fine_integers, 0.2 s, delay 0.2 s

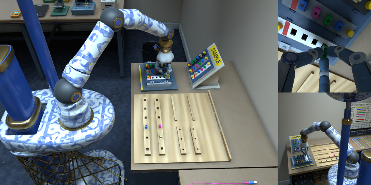R 496 334 87, 3 -1 -100, 100 5 3, 9, tips 0 -11 146, 11 6 147, -13 6 147. Base. Camera 349 -694 962, 0 70 -71, 100 -1 -1
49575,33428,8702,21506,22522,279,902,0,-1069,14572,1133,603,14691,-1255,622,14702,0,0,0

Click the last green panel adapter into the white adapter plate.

49608,33348,8327,20779,23320,205,0,0,-651,14366,262,224,14281,-453,258,14300,12,-17,0
